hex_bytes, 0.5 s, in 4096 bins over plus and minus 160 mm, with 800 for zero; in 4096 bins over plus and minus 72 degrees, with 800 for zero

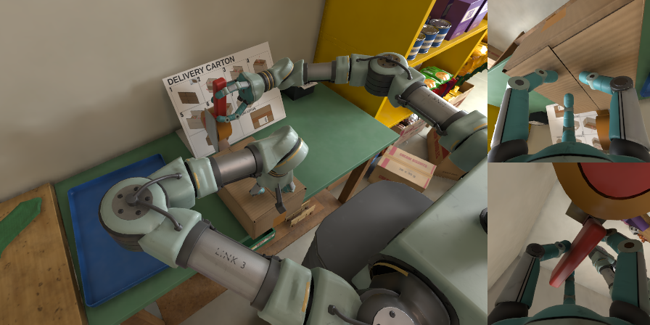R -86 453 587, -85 1 -53, 53 11 -84, 55, tips 0 -4 143, 40 28 147, -45 29 146. L 61 602 405, -4 95 30, -81 15 -57, 42, tips 0 27 144, 24 -14 144, -28 -16 147. Base. Camera 733, -1 78 63, 100 2 0

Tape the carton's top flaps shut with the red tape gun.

81881D7FA80284E987BF780080080082383A80C7CE7F0800800800800800800800A8F800800800800800800800800800800800800
